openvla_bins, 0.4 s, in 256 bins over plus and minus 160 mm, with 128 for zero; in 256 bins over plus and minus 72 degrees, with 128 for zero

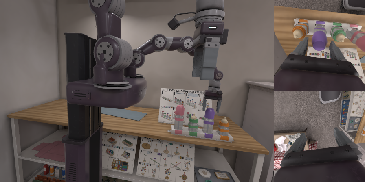R 176 -47 402, -5 98 17, 18 -16 97, 94. L 483 119 969, -3 97 24, -95 -9 28, 72. Base. Camera 455, 5 -98 -17

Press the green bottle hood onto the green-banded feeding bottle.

128 128 128 128 128 128 255 99 79 143 127 129 128 195 128 128 128
